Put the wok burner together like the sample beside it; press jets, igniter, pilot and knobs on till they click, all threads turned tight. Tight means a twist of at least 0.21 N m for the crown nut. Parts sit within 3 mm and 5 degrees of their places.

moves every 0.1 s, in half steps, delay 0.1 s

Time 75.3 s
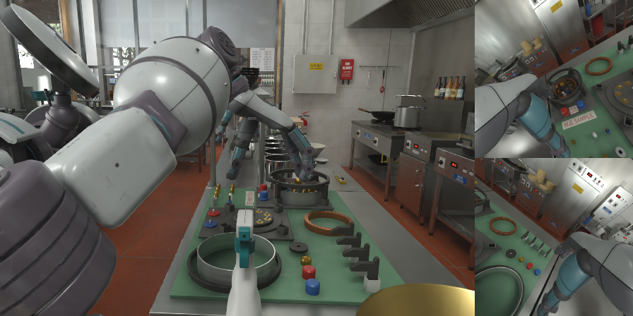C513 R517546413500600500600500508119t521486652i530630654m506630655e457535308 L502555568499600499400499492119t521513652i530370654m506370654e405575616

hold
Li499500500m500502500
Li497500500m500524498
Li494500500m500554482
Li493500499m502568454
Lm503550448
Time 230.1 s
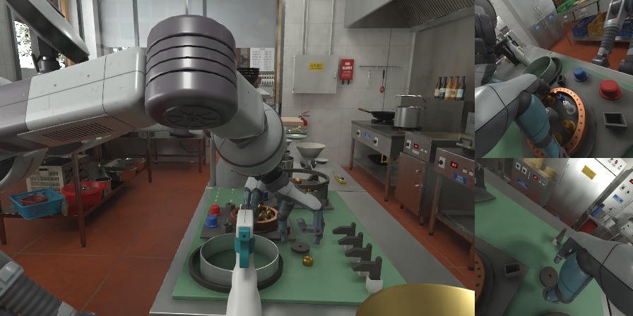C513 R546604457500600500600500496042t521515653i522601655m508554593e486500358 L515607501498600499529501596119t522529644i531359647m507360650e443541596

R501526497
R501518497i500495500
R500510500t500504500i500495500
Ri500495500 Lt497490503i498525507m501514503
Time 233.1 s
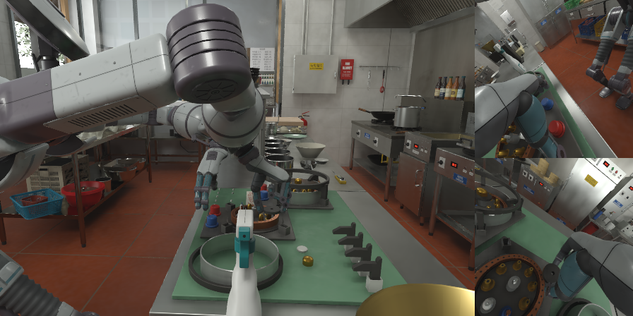C513 R527592487501600500600499496029t521524653i522591655m509555579e490492382 L474597513500600500514500599119t521537638i530348638m506348639e404533618

R459490567 L388498533500488500500
R473512539 L396498530500492500500
R489516515500500500500 L416498522501494502500
L441500514
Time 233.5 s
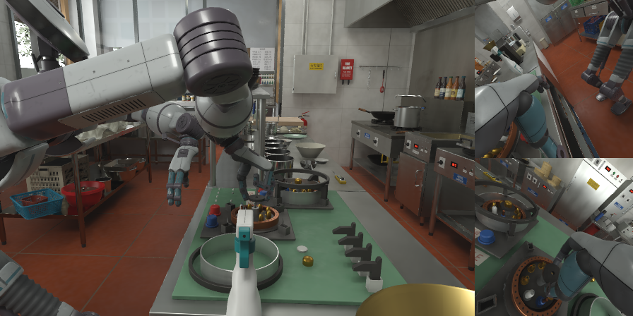C513 R517590502501600500600499496029t521524653i522591655m509555579e490491395 L450597520500600500505500600119t521537638i530349638m506348639e376530624

L471500508
L491500504499500503500
hold
hold
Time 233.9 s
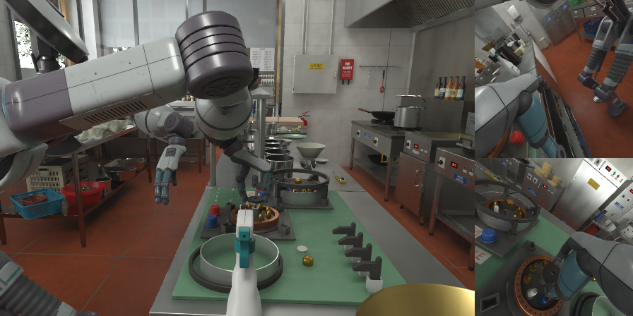C513 R517591502501600500600499496029t521524653i522591655m509555579e491491396 L441596522499600500504500600119t521537638i530349638m506348639e366528624

hold
R499500498502500499500
R499502498503500501500
R500508500
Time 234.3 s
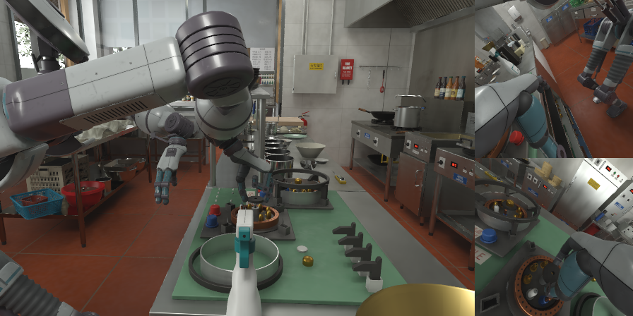C513 R517591502501600500600499496029t521524653i522591655m509555579e491491396 L441597522499600499504501600119t521537638i530349638m506348639e366528624

R500510500
R500512500
R500510500
R500510500 L500500500
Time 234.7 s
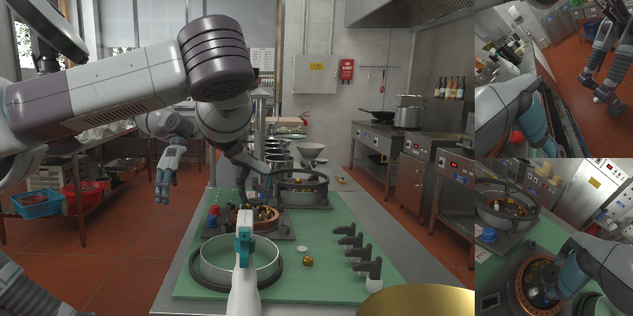C513 R517593502500600501600500496029t521524653i522591655m509555579e491493396 L442597522499600499504501600119t521537638i530349638m506348639e366528624

R500510500
R500510500
R500510500
R500510500
